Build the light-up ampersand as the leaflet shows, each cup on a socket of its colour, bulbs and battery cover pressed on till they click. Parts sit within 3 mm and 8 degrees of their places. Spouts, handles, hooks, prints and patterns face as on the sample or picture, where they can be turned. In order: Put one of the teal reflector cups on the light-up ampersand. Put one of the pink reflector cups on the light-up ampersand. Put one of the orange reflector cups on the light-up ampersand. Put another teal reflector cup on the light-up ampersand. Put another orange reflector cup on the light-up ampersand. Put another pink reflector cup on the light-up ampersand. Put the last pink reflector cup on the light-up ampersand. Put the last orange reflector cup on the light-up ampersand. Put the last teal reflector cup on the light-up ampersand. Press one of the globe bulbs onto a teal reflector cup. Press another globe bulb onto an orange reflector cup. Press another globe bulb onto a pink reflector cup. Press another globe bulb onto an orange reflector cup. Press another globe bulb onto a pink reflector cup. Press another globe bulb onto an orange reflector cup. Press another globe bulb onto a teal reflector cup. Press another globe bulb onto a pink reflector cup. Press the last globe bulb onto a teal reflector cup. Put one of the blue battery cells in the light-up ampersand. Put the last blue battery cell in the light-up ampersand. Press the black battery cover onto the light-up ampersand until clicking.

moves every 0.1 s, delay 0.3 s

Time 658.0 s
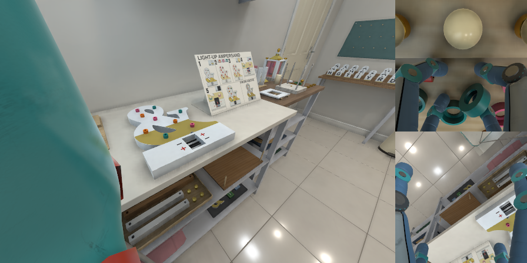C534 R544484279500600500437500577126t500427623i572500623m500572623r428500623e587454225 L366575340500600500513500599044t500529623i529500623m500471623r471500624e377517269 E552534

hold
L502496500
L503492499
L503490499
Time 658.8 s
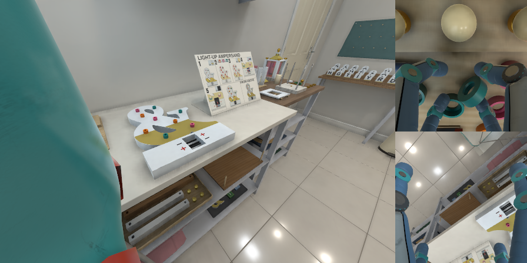C534 R544484279500600500437500577126t500427623i572500623m500572623r428500623e587454225 L368572340500600500513500599044t500529623i529500623m500471623r471500624e377516269 E552534

L493497501
L494497501
L495497501
hold
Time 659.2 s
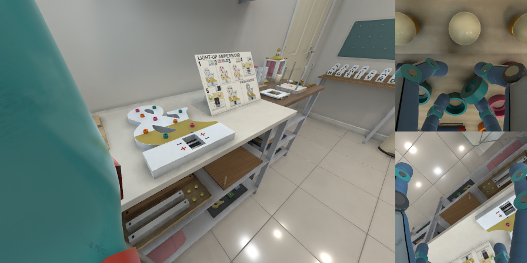C534 R544484279500600500437500577126t500427623i572500623m500572623r428500623e587454225 L365571340500600500513500599044t500529623i529500623m500471623r471500624e376515269 E552534

L499499500
hold
hold
hold
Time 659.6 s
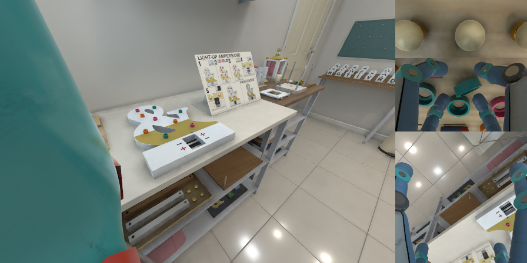C534 R544484279500600500437500577126t500427623i572500623m500572623r428500623e587454225 L364570341500600500513500599044t500529623i529500623m500471623r471500624e376514270 E552534

hold
hold
hold
L502491497t500503500i503500500m500497500r498500500
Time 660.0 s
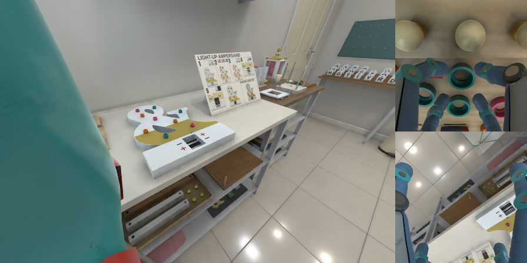C534 R544484279500600500437500577126t500427623i572500623m500572623r428500623e587454225 L364570341500600500513500599044t500529623i529500623m500471623r471500624e376514270 E552534

L505484493500501500500
L511484481500504500500e499497482
L516490471499507500500e502499472
L516499473500509500500
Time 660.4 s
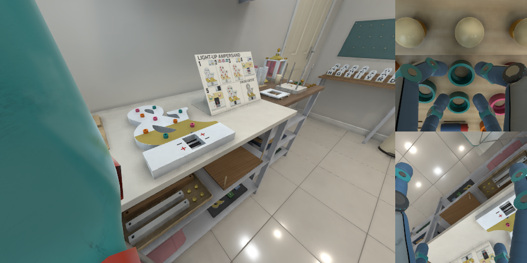C534 R544484279500600500437500577126t500427623i572500623m500572623r428500623e587454225 L364568340500600500513500599047t500530623i530500623m500470624r470500624e375514269 E552534

L512506480500509500500
L507505490
L502502497500502500500
hold
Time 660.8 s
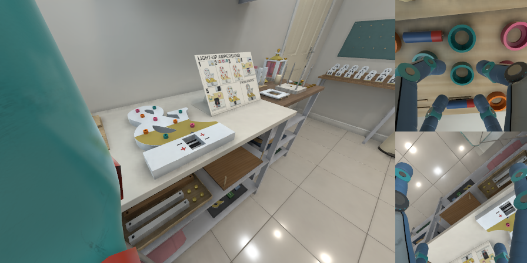C534 R544484279500600500437500577126t500427623i572500623m500572623r428500623e587454225 L371566330500600500523500597050t500532623i532500623m500468624r469500624e376513260 E552534

hold
hold
L500498500
L500504500m500501500
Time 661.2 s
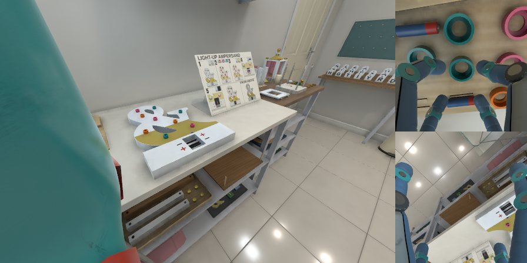C534 R544484279500600500437500577126t500427623i572500623m500572623r428500623e587454225 L372567328499600500526500596050t500532623i532500623m500468624r469500624e376513257 E552534

L500515500
L500520500
L500517500
L499511500
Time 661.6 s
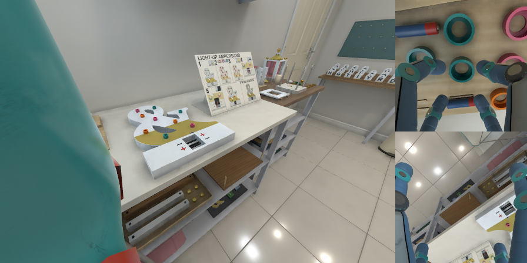C534 R544484279500600500437500577126t500427623i572500623m500572623r428500623e587454225 L372569328499600500526500596050t500532623i532500623m500468624r469500624e376513257 E552534

hold
L500500500
hold
hold
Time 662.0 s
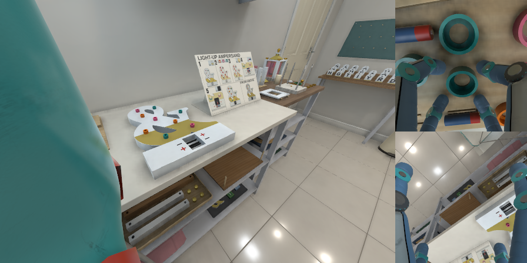C534 R544484279500600500437500577126t500427623i572500623m500572623r428500623e587454225 L372575328499600500526500596049t500532623i532500623m500469624r469500624e378516257 E552534

L500500500
L500503500
L500505500
L500499500
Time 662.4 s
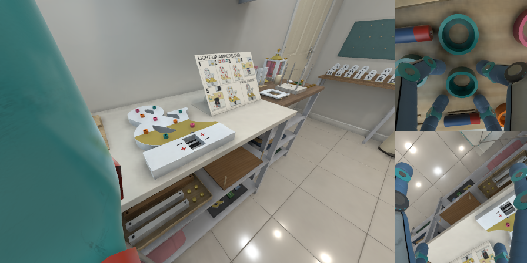C534 R544484279500600500437500577126t500427623i572500623m500572623r428500623e587454225 L372575328499600500526500596049t500532623i532500623m500469624r469500624e378516257 E552534

hold
hold
hold
hold
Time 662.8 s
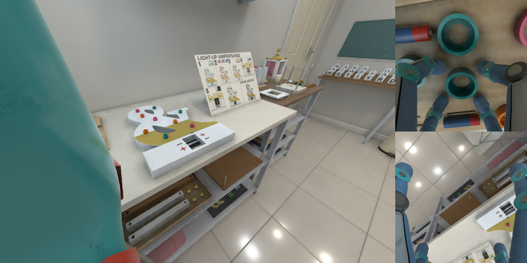C534 R544484279500600500437500577126t500427623i572500623m500572623r428500623e587454225 L372576328499600500526500596049t500532623i532500623m500469623r469500623e378516258 E552534

hold
L500500500t500498500i498500500m500502500r502500500
Lt500490500i495500500m500506500r506500500
Lt500495500
Lt500495500i495500500m500506500r506500500
Lt500496500i495500500m500506500r506500500
Li495500500
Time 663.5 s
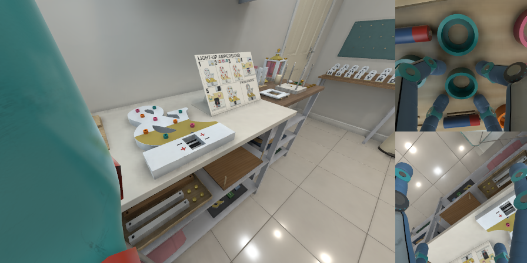C534 R544484279499600500437500577126t500427623i572500623m500572623r428500623e587454225 L372576328499600500526500596045t500529623i530500623m500470623r470500623e378516258 E552534

Lt500498499i497500499m500504499r504500499
L500498500t500495498i492500497m500509496r508500497
L500491500t500491496i487500495m500515494r513500494
L500482500i487500494r513500494
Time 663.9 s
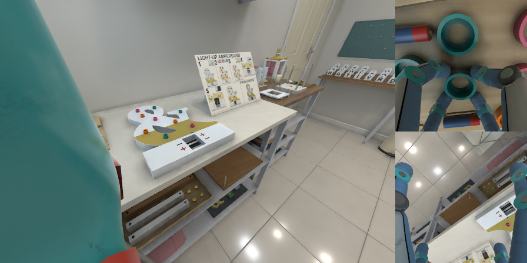C534 R544484279499600500437500577126t500427623i572500623m500572623r428500623e587454225 L372576328499600500526500596034t500523623i525500623m500476624r476500624e378516258 E552534

L502472502t500491496i487500495r512500495
L506465505i488500495
L514462513
L522463521e494495526
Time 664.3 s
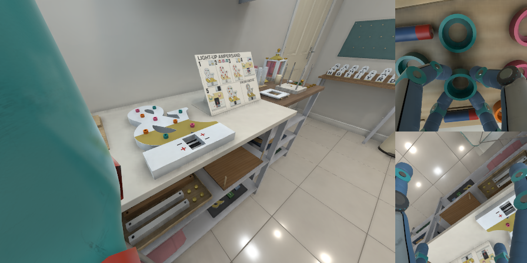C534 R544484279500600500437500577126t500427623i572500623m500572623r428500623e587454225 L372573328499600500526500596031t500522623i523500623m500478623r479500622e377515257 E552534

L529472529e498501536
L533482535e500502543
L536491538e499495546
L537497538e502493547
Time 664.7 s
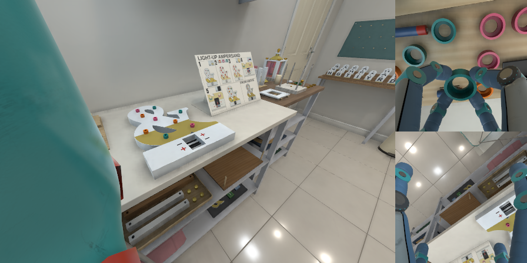C534 R544484279500600500437500577126t500427623i572500623m500572623r428500623e587454225 L378557334499600500526500596031t500522622i523500622m500478623r479500622e374510263 E552534

L537499538e503488548
L537499538e507489547
L537499538e510487548
L537499538e515490547
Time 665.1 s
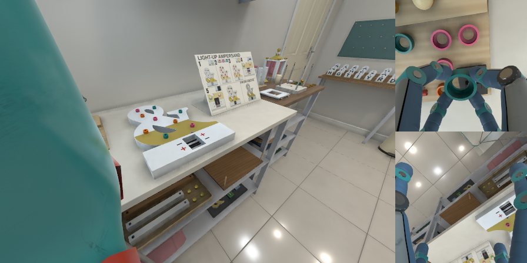C534 R544484279500600500437500577126t500427623i572500623m500572623r428500623e587454225 L393553350499600500526501596031t500522622i523500622m500478623r479500622e374509282 E552534

L537499538e522496545
L536498538e527501542
L536498538e530501541
L536498538e533500539
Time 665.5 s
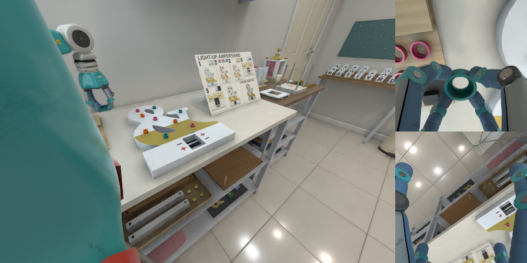C534 R544484279500600500437500577126t500427623i572500623m500572623r428500623e587454225 L408553367499600499526501596031t500522622i523500622m500478623r479500622e378504303 E552534

L536498538e536500537
L535499538e539500535
L532500535
L529500531501499499500
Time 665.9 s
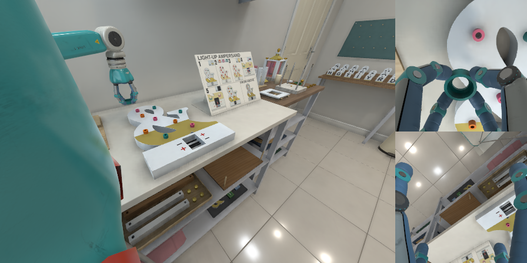C534 R544484279500600500437500577126t500427623i572500623m500572623r428500623e587454225 L424553384499600499526501596031t500522622i523500622m500478623r479500622e390504322 E552534

L522503524
L515505516
L508503507
hold
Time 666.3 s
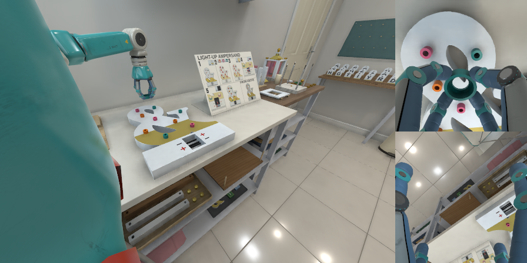C534 R544484279499600500437500577126t500427623i572500623m500572623r428500623e587454225 L438554400499600499526501596031t500522622i523500622m500478623r479500622e407503335 E552534

hold
hold
hold
hold
